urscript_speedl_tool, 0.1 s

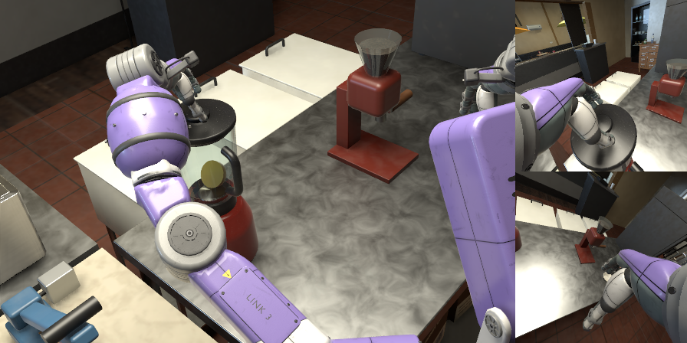R 315 568 786, 0 100 0, -2 0 100, 96, tips 15 -12 123, 21 106 124, 4 106 125, -13 107 122. L -164 573 937, 37 90 23, 24 15 -96, 67, tips 15 -6 124, 21 -88 125, 4 -88 126, -13 -87 121. Camera 977, -5 62 78, 100 9 0

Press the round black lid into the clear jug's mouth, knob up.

speedl(in_tool([-0.001, 0.000, 0.000, 0.00, 0.00, 0.00]), a=5) # right
rq_move(0) # right
set_thumb([0.000, 0.000, 0.000]) # right
set_index([0.000, 0.000, 0.000]) # right
set_middle([0.000, 0.000, 0.000]) # right
set_ring([0.000, 0.000, 0.000]) # right
speedl(in_tool([0.066, 0.135, -0.079, 0.00, 0.00, 0.00]), a=5) # left
rq_move(79) # left
set_thumb([0.000, 0.000, 0.000]) # left
set_index([0.000, 0.000, 0.000]) # left
set_middle([0.000, 0.000, 0.000]) # left
set_ring([0.000, 0.000, 0.000]) # left
